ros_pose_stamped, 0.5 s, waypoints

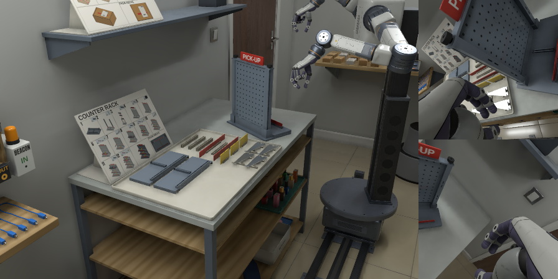R 417 33 463, 0 0 -100, 100 -7 0, 32, tips 15 23 124, 23 71 125, 6 70 125, -10 40 66, -21 39 60. L 417 463 280, -10 20 -97, -100 -4 9, 16, tips 15 -31 124, 24 -62 126, 6 -62 125, -10 -40 66, -21 -39 60. Base. Camera 518 2266 791, 16 -90 -40, -98 -17 -2
right_pose: {position: {x: 0.4171, y: 0.0330, z: 0.4630}, orientation: {x: 0.732, y: 0.682, z: -0.001, w: 0.001}}
right_gripper: {position: 0.0320}
right_thumb: {thumb_x: 0.0149, thumb_y: 0.0235, thumb_z: 0.1241}
right_index: {index_x: 0.0235, index_y: 0.0706, index_z: 0.1251}
right_middle: {middle_x: 0.0059, middle_y: 0.0704, middle_z: 0.1251}
right_ring: {ring_x: -0.0097, ring_y: 0.0402, ring_z: 0.0657}
right_little: {little_x: -0.0213, little_y: 0.0393, little_z: 0.0598}
left_pose: {position: {x: 0.4172, y: 0.4634, z: 0.2801}, orientation: {x: -0.712, y: 0.693, z: 0.106, w: 0.040}}
left_gripper: {position: 0.0161}
left_thumb: {thumb_x: 0.0147, thumb_y: -0.0313, thumb_z: 0.1242}
left_index: {index_x: 0.0239, index_y: -0.0623, index_z: 0.1256}
left_middle: {middle_x: 0.0061, middle_y: -0.0624, middle_z: 0.1252}
left_ring: {ring_x: -0.0098, ring_y: -0.0400, ring_z: 0.0658}
left_little: {little_x: -0.0215, little_y: -0.0390, little_z: 0.0596}
base: {forward: 0.0000, left: 0.0000, turn_left: 0.000}

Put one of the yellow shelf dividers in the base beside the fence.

right_pose: {position: {x: 0.4174, y: 0.0331, z: 0.4629}, orientation: {x: 0.732, y: 0.682, z: -0.001, w: 0.000}}
right_gripper: {position: 0.0323}
right_thumb: {thumb_x: 0.0148, thumb_y: 0.0236, thumb_z: 0.1241}
right_index: {index_x: 0.0235, index_y: 0.0705, index_z: 0.1251}
right_middle: {middle_x: 0.0057, middle_y: 0.0703, middle_z: 0.1252}
right_little: {little_x: -0.0211, little_y: 0.0393, little_z: 0.0599}
left_pose: {position: {x: 0.4173, y: 0.4633, z: 0.2799}, orientation: {x: -0.714, y: 0.691, z: 0.106, w: 0.041}}
left_thumb: {thumb_x: 0.0149, thumb_y: -0.0312, thumb_z: 0.1242}
left_middle: {middle_x: 0.0061, middle_y: -0.0625, middle_z: 0.1252}
left_ring: {ring_x: -0.0098, ring_y: -0.0401, ring_z: 0.0654}
left_little: {little_x: -0.0212, little_y: -0.0390, little_z: 0.0592}
base: {forward: 0.0145, left: 0.0414, turn_left: -0.042}
